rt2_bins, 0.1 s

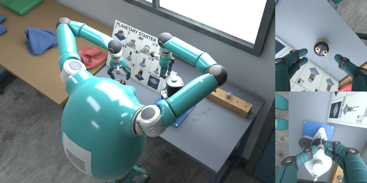R 389 -50 235, 0 0 -100, 97 24 0, 13, tips 0 -16 145, 12 14 146, -12 15 147. L 308 210 121, 1 0 -100, -65 76 0, 62, tips 0 40 146, 12 -39 147, -12 -39 147. Base. Camera -500 -706 1465, 45 44 -78, 63 -77 -8

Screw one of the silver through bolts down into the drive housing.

0 127 127 128 128 128 174 228 128 128 128 128 128 128 128 128 128 128 128 128 128 128 128 129 128 128 128 128 128 128 128 128 128 128 128 128
